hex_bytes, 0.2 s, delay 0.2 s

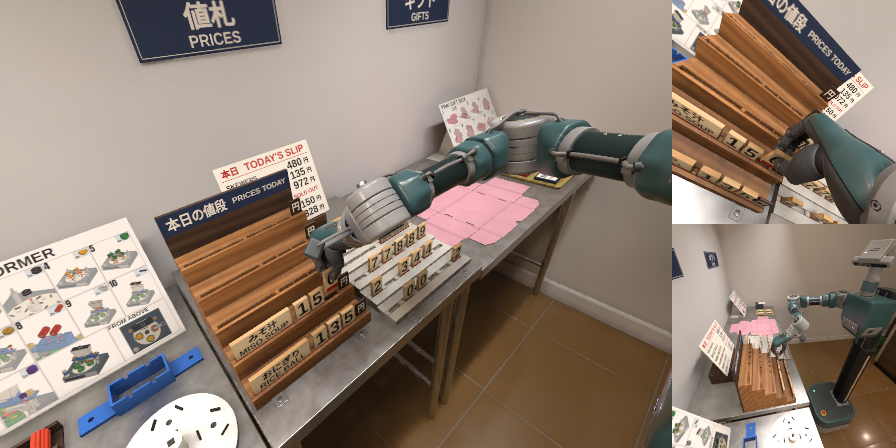R -51 407 462, -5 100 8, -63 -10 77, 3, tips 15 37 124, 24 55 125, 6 56 125, -10 42 56, -22 42 51. Base. Camera 519, -5 54 84, 100 9 0

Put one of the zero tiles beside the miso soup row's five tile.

7FD7EF83B800800800FFF800800800800800800800800800800800800800800800800800800
